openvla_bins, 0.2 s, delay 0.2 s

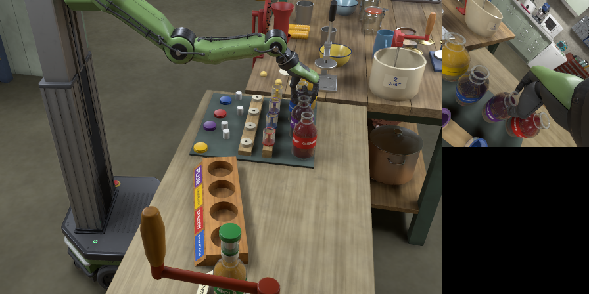R 268 -153 1538, 0 85 53, 100 1 -2, 18, tips 15 23 124, 15 69 125, 6 44 73, -10 40 65. Base. Camera 941, -1 -81 -59

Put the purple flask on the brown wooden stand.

128 123 125 128 128 128 7 128 128 128 128 128 128 128 128 127 128 128 127 128 128 128
